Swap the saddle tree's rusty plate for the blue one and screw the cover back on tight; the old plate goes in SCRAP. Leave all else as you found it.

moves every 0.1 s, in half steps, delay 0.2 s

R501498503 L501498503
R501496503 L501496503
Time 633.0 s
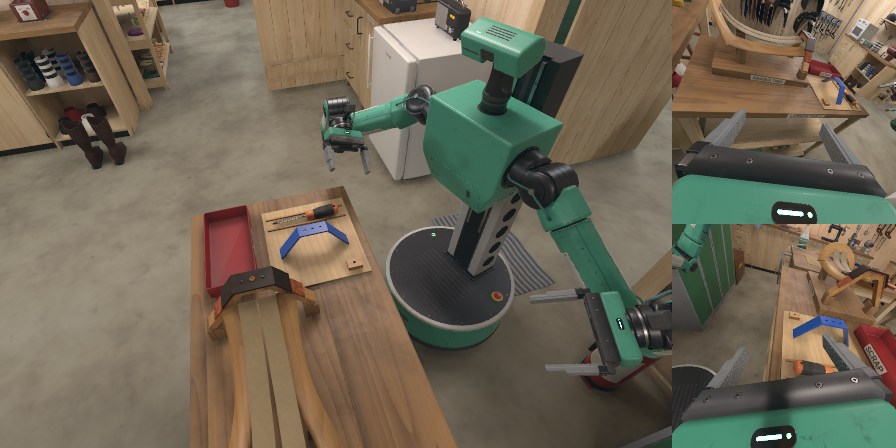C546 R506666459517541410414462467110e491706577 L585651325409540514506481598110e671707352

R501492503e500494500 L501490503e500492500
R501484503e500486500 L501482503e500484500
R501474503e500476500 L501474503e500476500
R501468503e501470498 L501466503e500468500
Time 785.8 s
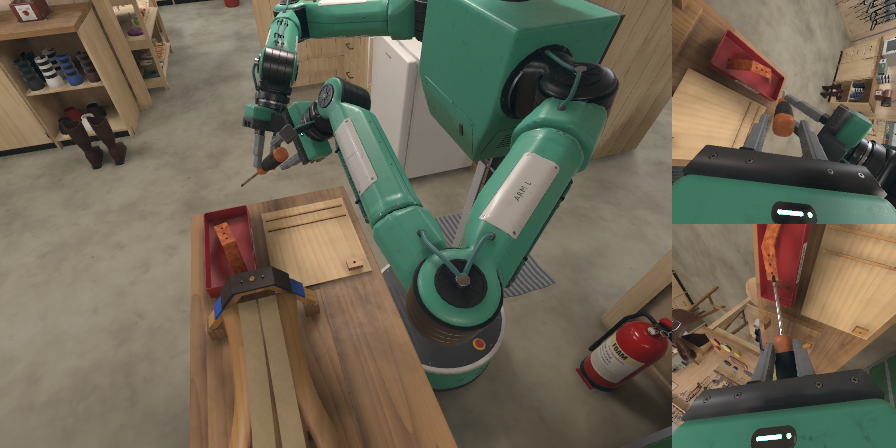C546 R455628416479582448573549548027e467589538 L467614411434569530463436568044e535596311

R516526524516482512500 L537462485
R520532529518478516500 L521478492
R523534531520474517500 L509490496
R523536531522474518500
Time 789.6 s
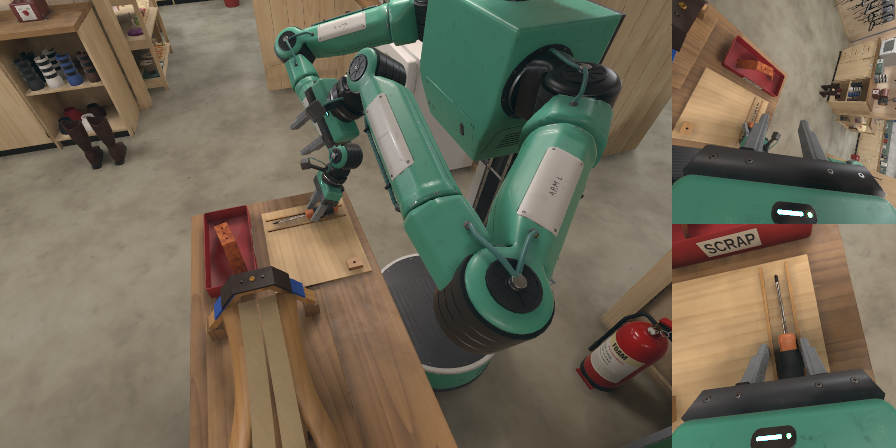C546 R476693444452587486474501596046e468604527 L478602406434569530463436568044e542588305

R504412500497500512500
R497416498496500514500
R494434499497500512500e493464500
R496454500498500508500e497474498
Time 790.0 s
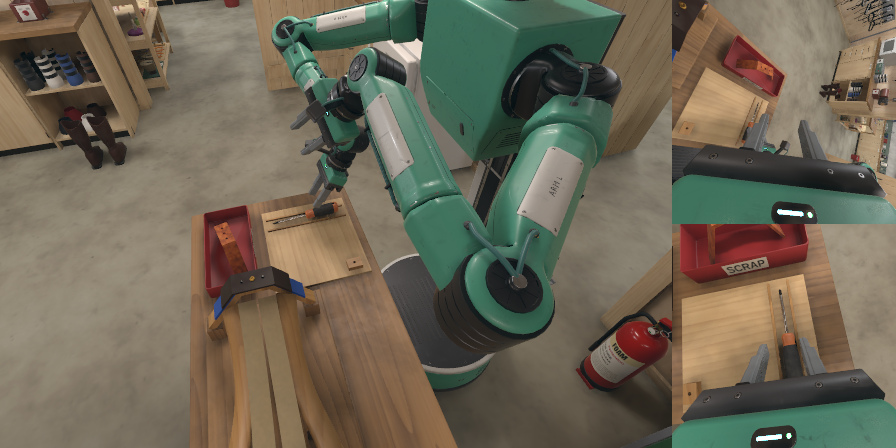C546 R478678444447584485473500596046e466597528 L478602406434569530463436568044e542588305

R498476499e498486499
R499492502499500502500e500494500
hold
hold
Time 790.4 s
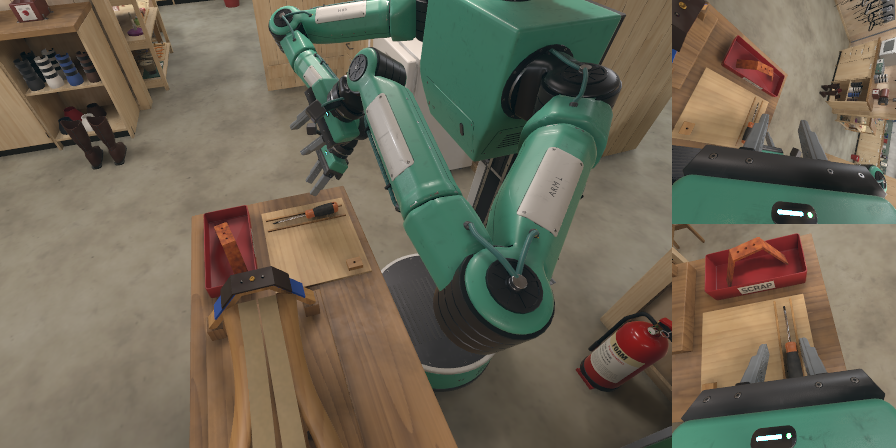C546 R477667444442580484473501596046e465592528 L478602406434569530463436568044e542588305

hold
hold
hold
hold
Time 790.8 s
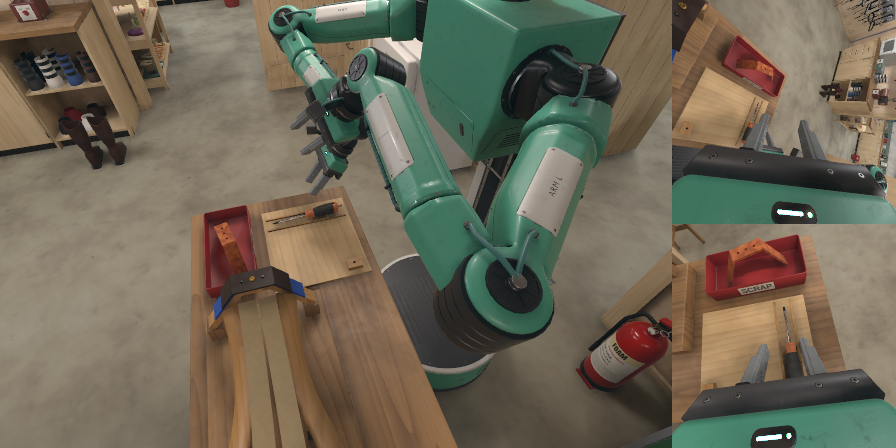C546 R477668444442580484473501596046e465592528 L478602406434569530463436568044e542588305

R502500501
hold
hold
hold
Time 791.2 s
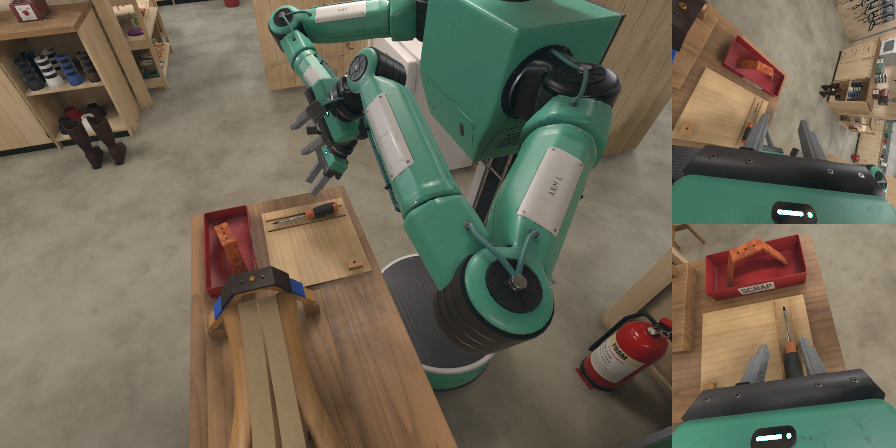C546 R477668444442580483473501596046e465592528 L478602406434569530463436568044e542588305

done
